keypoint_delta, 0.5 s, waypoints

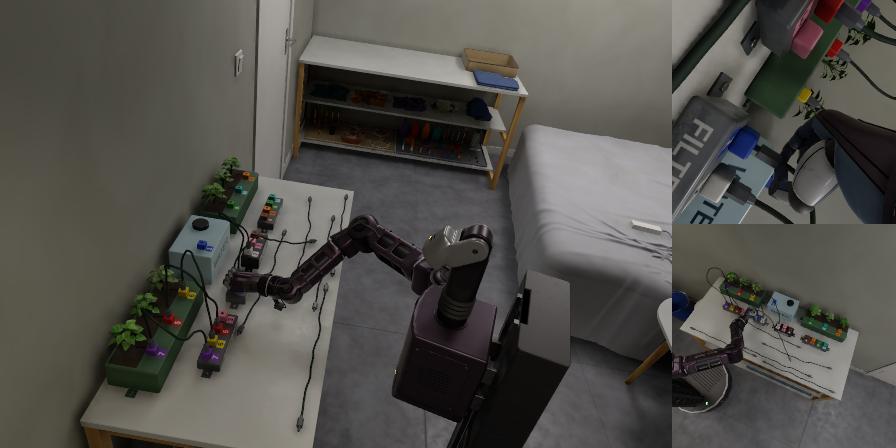R -191 985 1120, -55 16 82, -83 -5 -55, 0, tips 14 28 90, 16 42 91, 5 37 53, -8 36 47, -18 35 43. Base. Camera 1075, 7 57 82, 99 -12 0

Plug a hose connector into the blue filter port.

R502513501500501500500501500t503516491i504485489m500500500r500499501l500500500 B500500500
